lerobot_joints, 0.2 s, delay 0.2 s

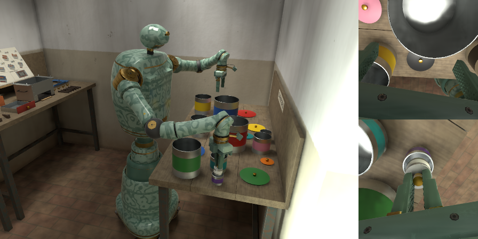R joints 60 29 -37 70 95 -132 18, 578 -301 913, 1 -1 -100, 77 -64 1, 14. L joints 55 72 -30 121 150 -149 103, 380 377 1066, 0 1 -100, 0 -100 -1, 110. Torso joints 338. Base. Camera 802 -1241 1537, -37 84 -39, 91 41 1
{"right_j1.pos": 59.8, "right_j2.pos": 28.7, "right_j3.pos": -36.8, "right_j4.pos": 70.0, "right_j5.pos": 95.0, "right_j6.pos": -132.1, "right_j7.pos": 17.7, "right_grip.pos": 12, "left_j1.pos": 54.7, "left_j2.pos": 71.7, "left_j3.pos": -29.5, "left_j4.pos": 121.0, "left_j5.pos": 149.9, "left_j6.pos": -149.0, "left_j7.pos": 103.3, "left_grip.pos": 100, "t1.pos": 338.4, "forward.pos": 0.0, "left.pos": 0.0, "turn_left.pos": 0.0}

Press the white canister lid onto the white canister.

{"right_j1.pos": 57.8, "right_j2.pos": 27.9, "right_j3.pos": -36.5, "right_j4.pos": 68.3, "right_j5.pos": 90.4, "right_j6.pos": -127.3, "right_j7.pos": 13.6, "right_grip.pos": 0, "left_j1.pos": 54.7, "left_j2.pos": 71.7, "left_j3.pos": -29.5, "left_j4.pos": 121.0, "left_j5.pos": 149.9, "left_j6.pos": -149.0, "left_j7.pos": 103.3, "left_grip.pos": 100, "t1.pos": 338.4, "forward.pos": 0.0, "left.pos": 0.2, "turn_left.pos": 0.0}
